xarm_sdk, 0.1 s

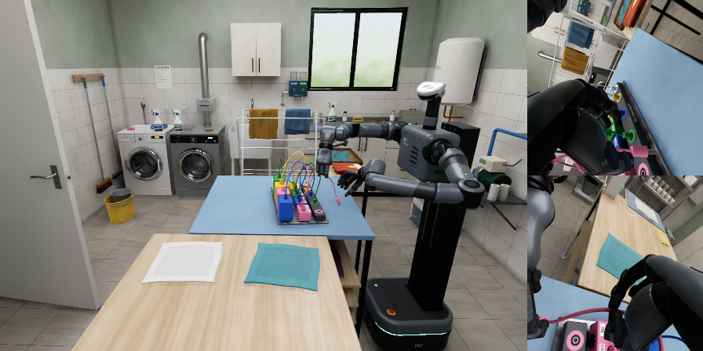R 610 158 227, 1 1 -100, 38 92 1, 0, tips 18 36 108, 24 51 109, 6 45 63, -14 43 56. L 507 170 164, 48 -19 -85, 5 98 -19, 45, tips 17 -16 124, 26 -77 125, 6 -78 124, -15 -78 121. Base. Camera 957 1526 736, -4 -94 -34, -100 4 0
right.set_servo_cartesian([610.3, 158.1, 227.3, 179.3, 0.1, 157.4])
right.set_gripper_position(0)
right.move_thumb(18.0, 35.7, 108.1)
right.move_index(24.2, 50.7, 109.5)
right.move_middle(5.6, 45.0, 63.3)
right.move_ring(-13.6, 43.1, 56.5)
left.set_servo_cartesian([506.7, 170.2, 164.0, -167.4, 29.0, -176.9])
left.set_gripper_position(400)
left.move_thumb(16.9, -16.0, 123.6)
left.move_index(26.3, -77.5, 124.6)
left.move_middle(5.6, -77.8, 124.3)
left.move_ring(-15.4, -77.8, 120.9)
base.move(0.0, 0.0, 0.0)

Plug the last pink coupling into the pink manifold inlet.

right.set_servo_cartesian([610.3, 158.0, 227.2, 179.3, 0.0, 157.4])
right.set_gripper_position(3)
right.move_thumb(18.0, 42.7, 105.1)
right.move_index(23.2, 44.7, 105.4)
right.move_middle(5.6, 44.5, 63.7)
right.move_ring(-13.4, 42.3, 56.2)
left.set_servo_cartesian([527.8, 162.8, 142.3, -169.4, 25.6, -177.9])
left.set_gripper_position(337)
left.move_thumb(16.9, -23.0, 122.6)
left.move_index(26.3, -74.5, 124.6)
left.move_middle(5.6, -76.8, 124.3)
left.move_ring(-15.4, -75.9, 120.8)
base.move(0.1, 0.0, 0.0)
